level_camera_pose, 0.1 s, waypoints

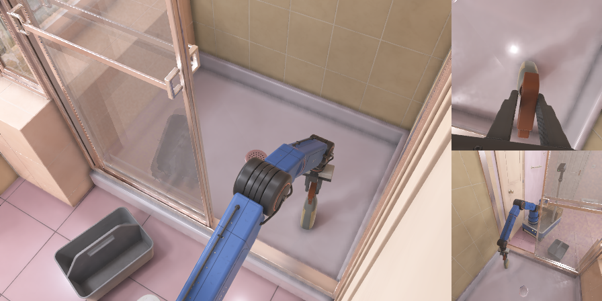R 275 1559 893, 3 100 -1, 94 -3 -33, 30. Camera 1852, -4 82 57, 100 5 0
R569890473503600499594497467030

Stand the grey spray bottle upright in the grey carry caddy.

R569890473503600498595497468000
